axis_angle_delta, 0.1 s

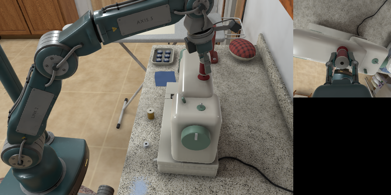R 578 209 319, 19 7 -98, 34 -94 -1, 28. Camera 543 -401 736, -18 73 -66, 98 17 -8

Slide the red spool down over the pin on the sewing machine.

position: 0.1 0.0 -0.6; gripper: 1.8
